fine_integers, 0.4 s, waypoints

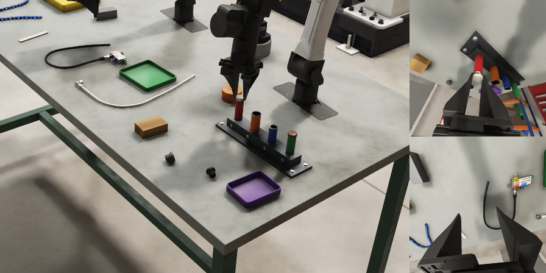R 398 -293 118, -1 3 -100, 5 100 3, 75. L 305 321 101, 26 20 -94, -58 81 1, 21. Camera 1230 1430 941, -50 -67 -56, -82 57 5
39817,-29291,11795,-792,-31273,-430,7500,30521,32146,10123,-8593,26858,1610,2053

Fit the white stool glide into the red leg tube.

39818,-29283,11790,-789,-31269,-426,7500,30493,32031,9663,-11229,25343,2338,1052
